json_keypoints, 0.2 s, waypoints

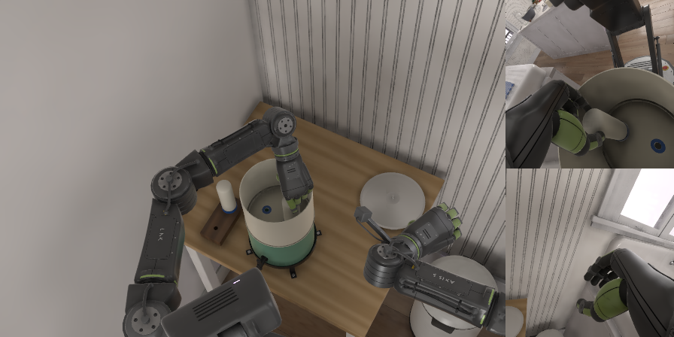R 460 -233 495, 53 -3 -85, 64 -64 42, 31, tips 15 24 125, 21 70 125, 4 70 125, -13 70 122, -27 72 109. L 501 103 308, 0 -1 -100, 81 59 0, 23, tips 18 -21 124, 14 -73 125, 7 -44 63, -10 -42 57, -22 -41 52. Base. Camera -187 -220 1771, 44 26 -86, 36 -93 -10
{"right": {"points": [396.6, -230.2, 597.3, 443.4, -217.0, 484.6, 476.2, -249.8, 506.0], "thumb": [15.0, 23.8, 124.6], "index": [21.0, 70.0, 125.0], "middle": [4.2, 69.7, 125.4], "ring": [-12.6, 70.5, 121.6], "little": [-27.4, 72.2, 109.0]}, "left": {"points": [500.5, 104.0, 427.7, 518.2, 115.3, 307.7, 483.7, 90.4, 307.8], "thumb": [18.0, -20.9, 124.0], "index": [14.0, -72.6, 124.8], "middle": [6.7, -44.3, 63.4], "ring": [-9.6, -41.5, 57.0], "little": [-21.5, -40.6, 51.7]}, "base": [0.0, 0.0, 0.000]}

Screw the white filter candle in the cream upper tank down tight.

{"right": {"points": [396.7, -230.3, 597.3, 443.3, -217.0, 484.6, 476.4, -250.1, 506.1], "thumb": [15.0, 23.0, 124.6], "index": [20.7, 70.5, 125.1], "middle": [4.8, 69.1, 124.6], "ring": [-12.5, 70.3, 121.5], "little": [-27.3, 72.5, 109.1]}, "left": {"points": [500.4, 103.5, 426.6, 512.1, 110.7, 306.6, 489.5, 94.5, 306.7], "thumb": [16.4, -29.9, 122.0], "index": [15.5, -63.0, 122.8], "middle": [6.7, -44.6, 63.1], "ring": [-10.1, -42.6, 55.9], "little": [-21.5, -41.6, 50.8]}}
